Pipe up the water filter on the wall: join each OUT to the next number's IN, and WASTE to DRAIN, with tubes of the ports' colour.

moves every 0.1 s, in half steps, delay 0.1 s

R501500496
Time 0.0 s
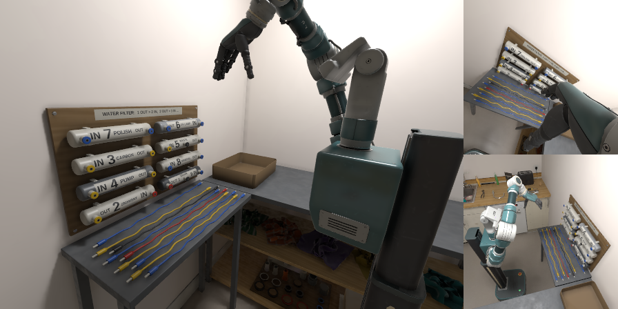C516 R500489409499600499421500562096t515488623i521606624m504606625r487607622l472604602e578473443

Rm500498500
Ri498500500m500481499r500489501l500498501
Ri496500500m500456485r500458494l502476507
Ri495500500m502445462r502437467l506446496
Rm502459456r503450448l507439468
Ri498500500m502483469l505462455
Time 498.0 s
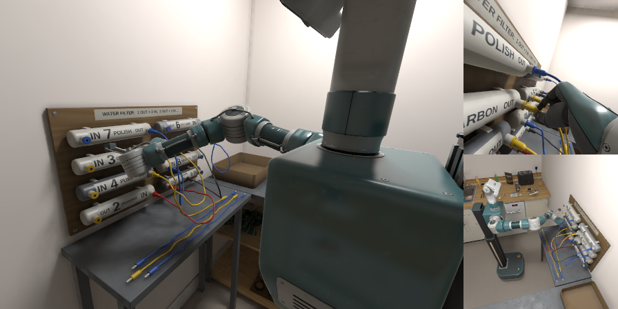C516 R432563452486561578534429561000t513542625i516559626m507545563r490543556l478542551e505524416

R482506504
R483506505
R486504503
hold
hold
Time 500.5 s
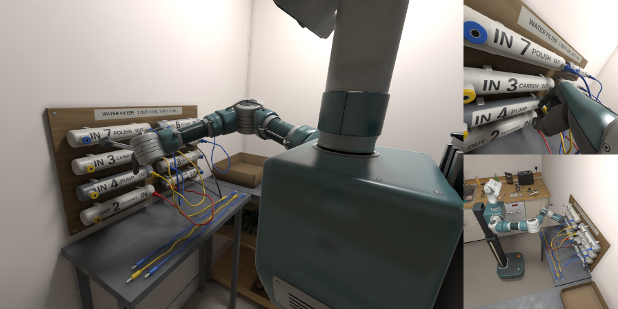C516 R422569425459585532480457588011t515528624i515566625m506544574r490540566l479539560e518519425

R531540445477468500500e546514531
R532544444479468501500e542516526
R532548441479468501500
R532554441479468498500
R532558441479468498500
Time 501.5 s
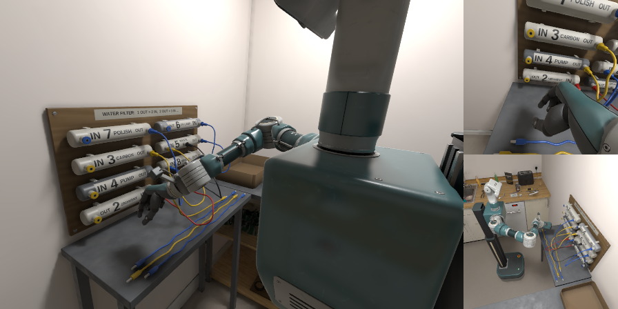C516 R437597394458587475432488572011t515528624i515566625m506544574r490540566l479539560e536532435

R526560450483470494500e511528503
R516548459486474494500
R508538470489478494500
R500528480492482494500
R499520487494486494500
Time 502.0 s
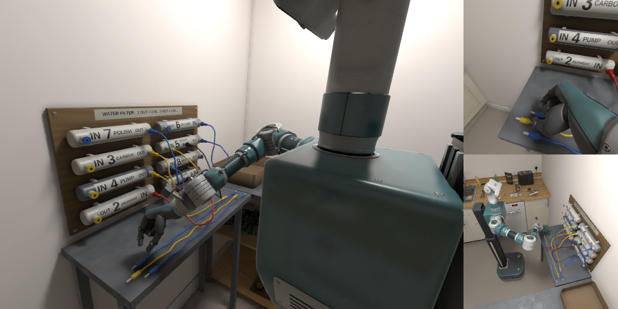C516 R442611383471584455416501555011t515528624i515566625m506544574r490540566l479539560e539539436

R497510491499492496500
R499502496
R500500497500500500500
hold
R500500497
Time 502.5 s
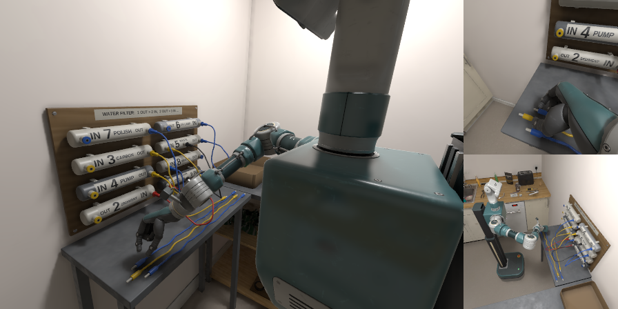C516 R442613382476584452414504550011t515528624i515566625m506544574r490540566l479539560e537538436

R496510490
R492522480501500501500
R488534473503502503500
R485540470501502504500
R489542477e483542488
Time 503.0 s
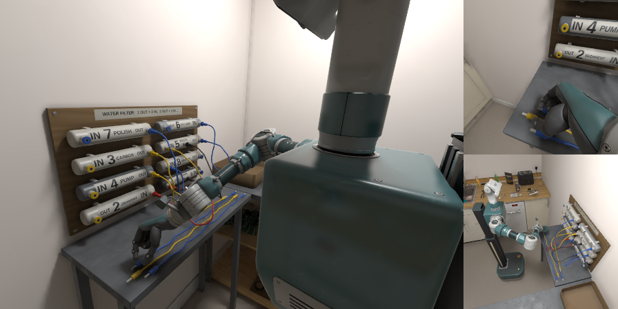C516 R440620377474584453414502551011t515528624i515566625m506544574r490540566l479539560e533547434

R493538484500502503500e487532490
R497530491e497528494
R500522497
R501512499
hold
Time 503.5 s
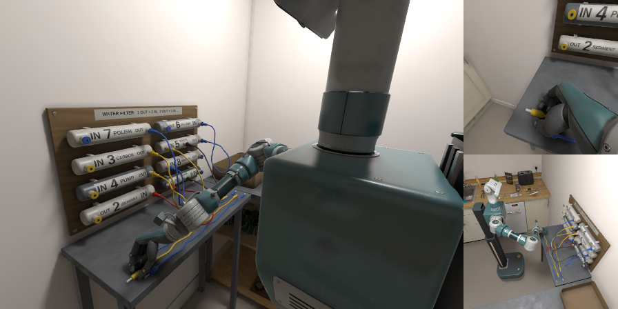C516 R438627376472584453414501551011t515528624i515566625m506544574r490540566l479539560e532553432

Rt500501500
Rt500507499i501494499m500500499r500501498l500500499
Rt501512497i502489497m500500497r500500497l500500497
Rt501513496i502488496r500500497l501500497
Rt500509497i501492497m500500497r500500497
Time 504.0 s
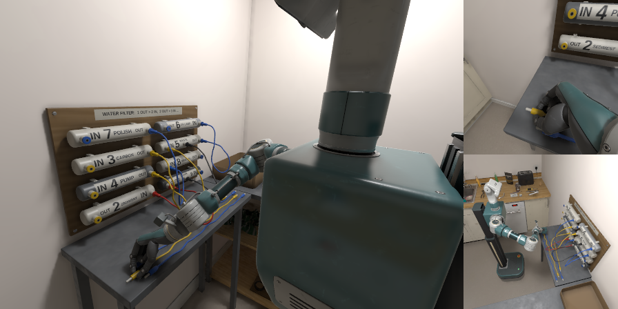C516 R439627376473584453414501551002t516535623i516560624m506544572r490540564l479539558e532553432

Rt499502500i499498500m500500497r500500497l501501497
Rt499499501i499501501m500500497r500500497
Rm500500497r500500497
Rt499502500i500498500m500500497r500501498l500501499
Rt500503499i501496499
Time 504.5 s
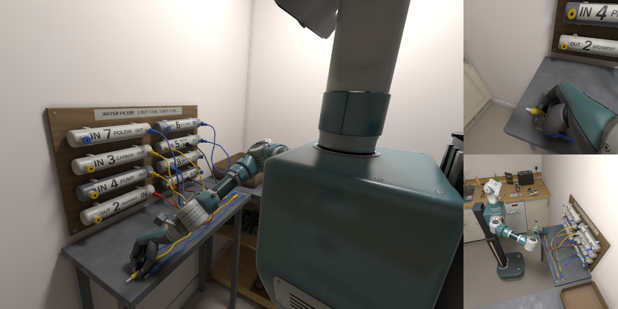C516 R439627376472584453414501552003t516534624i516561624m506544568r490540560l479540554e532553432

Rt500504499i501495499m500501498r500501499l500501499
Rt500505498i501495498m500501498r499501498l500501498
Rt499502499i500498499
Rt499503499i500498499r499501499
Rt499501500i500499500m500500501r500501500l500499501
Rr500500501
